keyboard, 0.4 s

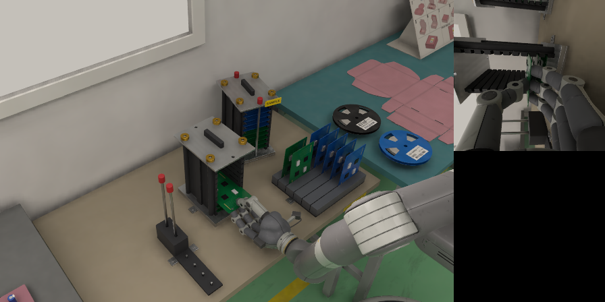R 60 990 879, -64 7 77, 5 100 -4, 0, tips 0 -11 175, 30 9 177, 0 8 177, -30 8 177. Base. Camera 1826, 1 66 75, 100 -1 0

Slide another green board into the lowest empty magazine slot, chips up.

> a2 w3 thumb 0 -22 10 index 0 14 5 middle 0 14 5 ring 0 14 5
